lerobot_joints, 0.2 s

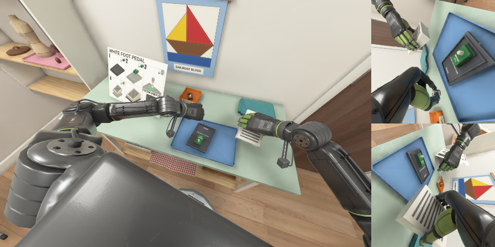R joints 43 40 -49 112 57 -58 -48, 505 -88 123, 59 -1 -81, -1 100 -1, 96, tips 15 -10 123, 20 102 125, 4 99 126, -13 99 123, -27 92 108. L joints 39 58 -58 123 36 -47 -17, 472 177 90, 58 19 -79, -31 95 0, 5, tips 15 -31 124, 17 -58 126, 6 -45 63, -10 -43 56, -22 -42 51. Torso joints 431. Base. Head 28 54. Camera 87 34 590, 52 27 -81, 46 -89 0
{"right_j1.pos": 43.2, "right_j2.pos": 40.1, "right_j3.pos": -49.1, "right_j4.pos": 112.1, "right_j5.pos": 57.4, "right_j6.pos": -57.9, "right_j7.pos": -48.4, "right_grip.pos": 100, "right_thumb_x.pos": 14.6, "right_thumb_y.pos": -10.4, "right_thumb_z.pos": 123.5, "right_index_x.pos": 20.4, "right_index_y.pos": 101.9, "right_index_z.pos": 124.7, "right_middle_x.pos": 4.0, "right_middle_y.pos": 98.9, "right_middle_z.pos": 126.4, "right_ring_x.pos": -12.9, "right_ring_y.pos": 98.7, "right_ring_z.pos": 122.6, "right_little_x.pos": -26.9, "right_little_y.pos": 92.3, "right_little_z.pos": 108.0, "left_j1.pos": 38.9, "left_j2.pos": 57.9, "left_j3.pos": -58.1, "left_j4.pos": 123.2, "left_j5.pos": 35.7, "left_j6.pos": -47.2, "left_j7.pos": -17.4, "left_grip.pos": 6, "left_thumb_x.pos": 15.1, "left_thumb_y.pos": -31.0, "left_thumb_z.pos": 124.0, "left_index_x.pos": 16.5, "left_index_y.pos": -57.8, "left_index_z.pos": 125.5, "left_middle_x.pos": 6.5, "left_middle_y.pos": -44.8, "left_middle_z.pos": 63.3, "left_ring_x.pos": -10.1, "left_ring_y.pos": -42.9, "left_ring_z.pos": 56.3, "left_little_x.pos": -22.0, "left_little_y.pos": -41.7, "left_little_z.pos": 51.2, "t1.pos": 431.0, "forward.pos": 0.0, "left.pos": 0.0, "turn_left.pos": 0.0, "pan.pos": 27.6, "tilt.pos": 54.1}

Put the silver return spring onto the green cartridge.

{"right_j1.pos": 43.3, "right_j2.pos": 40.1, "right_j3.pos": -49.1, "right_j4.pos": 112.1, "right_j5.pos": 57.4, "right_j6.pos": -57.9, "right_j7.pos": -48.4, "right_grip.pos": 84, "right_thumb_x.pos": 13.5, "right_thumb_y.pos": 29.5, "right_thumb_z.pos": 126.5, "right_index_x.pos": 20.8, "right_index_y.pos": 86.1, "right_index_z.pos": 127.7, "right_middle_x.pos": 4.7, "right_middle_y.pos": 77.1, "right_middle_z.pos": 125.4, "right_ring_x.pos": -11.9, "right_ring_y.pos": 89.2, "right_ring_z.pos": 123.6, "right_little_x.pos": -27.3, "right_little_y.pos": 93.7, "right_little_z.pos": 107.2, "left_j1.pos": 38.4, "left_j2.pos": 60.4, "left_j3.pos": -60.8, "left_j4.pos": 128.9, "left_j5.pos": 38.9, "left_j6.pos": -44.7, "left_j7.pos": -23.3, "left_grip.pos": 0, "left_thumb_x.pos": 16.7, "left_thumb_y.pos": -40.9, "left_thumb_z.pos": 121.2, "left_index_x.pos": 17.8, "left_index_y.pos": -48.4, "left_index_z.pos": 122.3, "left_middle_x.pos": 6.4, "left_middle_y.pos": -44.7, "left_middle_z.pos": 63.1, "left_ring_x.pos": -10.2, "left_ring_y.pos": -43.0, "left_ring_z.pos": 56.1, "left_little_x.pos": -21.7, "left_little_y.pos": -41.7, "left_little_z.pos": 51.0, "t1.pos": 431.0, "forward.pos": 0.0, "left.pos": 0.1, "turn_left.pos": 0.0, "pan.pos": 27.5, "tilt.pos": 54.0}
